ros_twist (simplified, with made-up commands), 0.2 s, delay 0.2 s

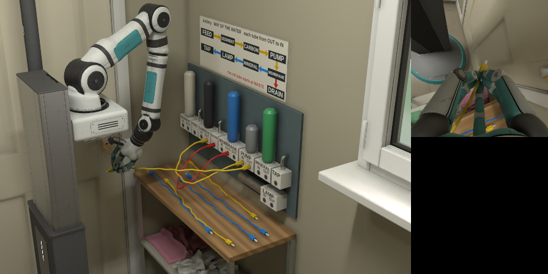R 221 166 954, -41 41 -81, 85 49 -18, 10, tips 0 -13 146, 11 -4 146, 8 11 147, -8 10 147, -12 -4 147. Base. Camera -578 -1834 1956, 48 79 -38, 85 -52 -1

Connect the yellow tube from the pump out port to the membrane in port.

twist: {linear: {x: -0.004, y: 0.004, z: -0.003}, angular: {x: 0.00, y: 0.00, z: 0.00}}
gripper: {position: 0.013}
thumb: {thumb_x: 0.000, thumb_y: -0.013, thumb_z: 0.000}
index: {index_x: 0.020, index_y: -0.008, index_z: 0.003}
middle: {middle_x: 0.005, middle_y: 0.012, middle_z: -0.005}
ring: {ring_x: -0.010, ring_y: 0.014, ring_z: -0.002}
little: {little_x: -0.017, little_y: -0.007, little_z: -0.002}
cmd_vel: {linear: {x: 0.000, y: 0.000}, angular: {z: 0.00}}
